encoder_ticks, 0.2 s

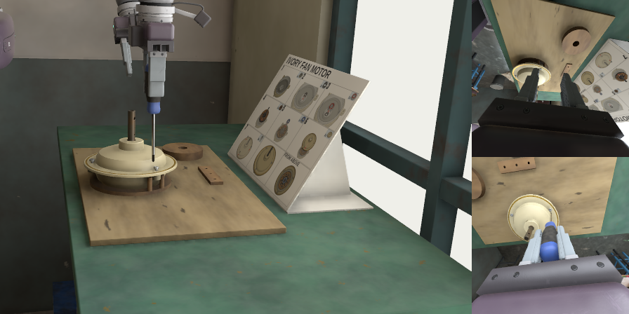R joints -21 17 36 97 0 30 -163, 398 -61 1037, 0 0 -100, 6 -100 0, 27. L joints 23 4 73 65 35 50 -139, 418 233 1029, 8 -44 -89, 100 0 9, 42. Torso joints 837. Base. Camera 199 -1208 1238, 29 92 -27, 96 -29 6
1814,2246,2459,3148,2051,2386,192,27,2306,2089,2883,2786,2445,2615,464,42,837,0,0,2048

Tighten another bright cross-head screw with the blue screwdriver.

1814,2248,2459,3146,2051,2386,194,0,2306,2090,2883,2785,2445,2615,464,42,837,0,0,2048
